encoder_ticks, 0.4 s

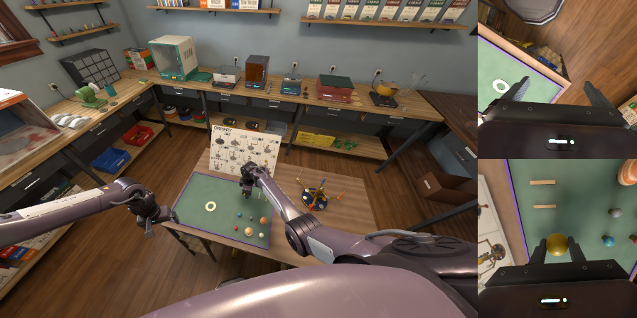R joints 25 3 -8 52 -22 -74 -36, 555 -185 63, 0 0 -100, -89 45 0, 42. L joints 76 42 -113 88 -57 -9 135, 458 235 139, 0 0 -100, 0 100 0, 110. Torso joints 925. Base. Camera 133 -19 854, 64 -17 -75, -26 -97 0
2331,2080,1959,2634,1802,1201,1635,42,2912,2531,760,3045,1403,1943,3580,110,925,0,0,2048

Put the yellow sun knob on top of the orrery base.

2262,2108,2099,2794,1651,1100,1565,32,2912,2531,760,3045,1403,1943,3580,110,925,0,0,2048
